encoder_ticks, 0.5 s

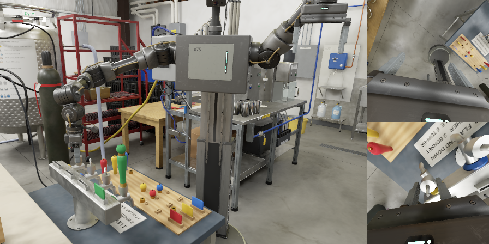R joints 57 57 -71 75 -77 -14 155, 490 -508 194, 0 0 -100, 79 62 0, 42. L joints -29 147 38 90 -84 47 126, 493 397 671, 0 0 -100, 0 -100 0, 110. Torso joints 918. Base. Camera 1350 267 655, -92 -30 -26, -31 95 1
2701,2696,1242,2898,1176,1887,3813,42,1719,3715,2484,3067,1096,2582,3477,110,918,0,0,2048

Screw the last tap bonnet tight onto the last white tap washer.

2761,2706,1130,2914,1221,1931,3129,42,1720,3715,2484,3067,1095,2583,3477,110,917,0,0,2048
